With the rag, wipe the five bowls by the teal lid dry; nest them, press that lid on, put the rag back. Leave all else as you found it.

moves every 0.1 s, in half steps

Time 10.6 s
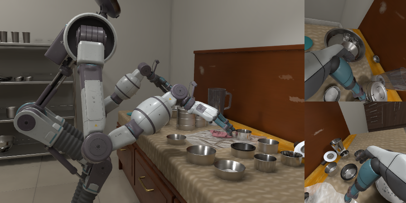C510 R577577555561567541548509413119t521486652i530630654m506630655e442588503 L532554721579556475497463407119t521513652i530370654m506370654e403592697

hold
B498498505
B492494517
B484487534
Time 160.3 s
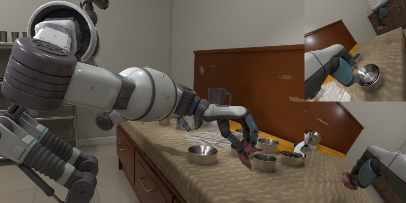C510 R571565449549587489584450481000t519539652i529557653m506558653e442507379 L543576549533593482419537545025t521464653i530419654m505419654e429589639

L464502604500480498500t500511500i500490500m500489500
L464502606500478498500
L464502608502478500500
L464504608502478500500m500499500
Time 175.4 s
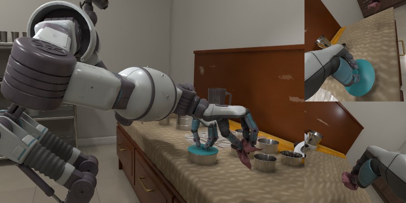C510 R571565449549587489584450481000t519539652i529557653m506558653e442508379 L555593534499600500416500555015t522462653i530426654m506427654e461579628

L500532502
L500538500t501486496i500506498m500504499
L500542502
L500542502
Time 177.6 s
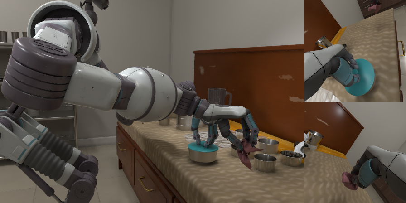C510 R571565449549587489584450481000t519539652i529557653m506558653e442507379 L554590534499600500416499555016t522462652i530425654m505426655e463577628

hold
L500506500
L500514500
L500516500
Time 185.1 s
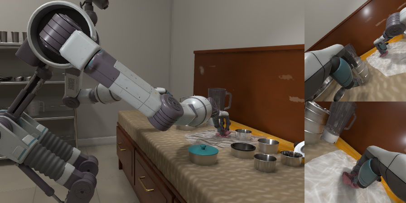C510 R603605633527594521573466559000t519539652i529557653m506558653e510552508 L520572651546587518419550469042t522473653i530411655m506410654e368562678

hold
R500498500t504519494i500492496m500500499
R500496500t503501499i500514502m500512501
Rt502483501i500533502m500534503
R500496500t502476502i499537501m500540503
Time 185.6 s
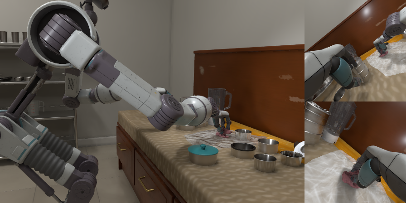C510 R603605633527594521573466559011t521539652i530570655m506571654e510552508 L520572651546587518419550469042t522473653i530411655m506410654e368562678

R500492500t500477502i499529500m500529500
R497476496t500489500i500514499m500512498
R491460493
R485446490502500500500i500501500
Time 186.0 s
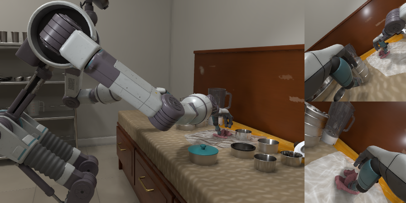C510 R603601632527594521573466559060t522517653i530598655m506599654e511552506 L520572651546587518419550469042t522473653i530411655m506410654e368562678

R482440486502500498500e509494463
R477436479505500495500e506498452
R469430476507500491500t500501500
R460430469509500489500
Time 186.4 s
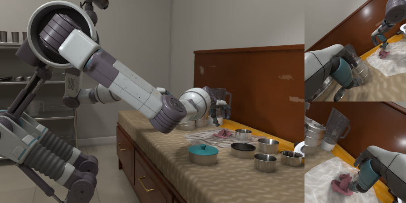C510 R598586628531592524572461558061t522517653i529599655m506599654e511552496 L520572651546587518419550469042t522473653i530411655m506410654e368562678

R456432466512500487500
R462444469510498487500
R473460478507498491500
R487480490
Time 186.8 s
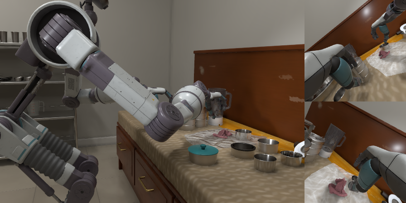C510 R590574622538587531567451555060t522518653i529599655m506599654e507557485 L520572651546587518419550469042t522473653i530411655m506410654e368562678

R496496498
R500500500500500500500
hold
hold
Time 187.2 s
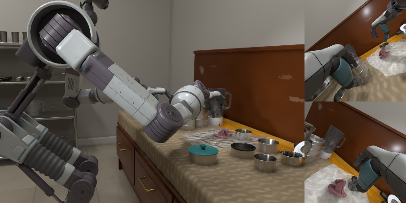C510 R590573622539587531567450555060t522518653i529599655m506599654e507557485 L520572651546587518419550469042t522473653i530411655m506410654e368562678

hold
hold
hold
hold
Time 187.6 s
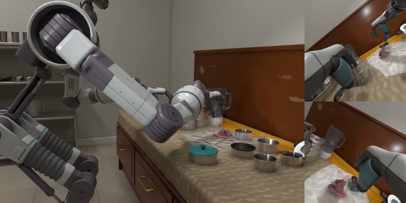C510 R590573622539587531567450555060t522518653i529599655m506599654e507557485 L520572651546587518419550469042t522473653i530411655m506410654e368562678

done
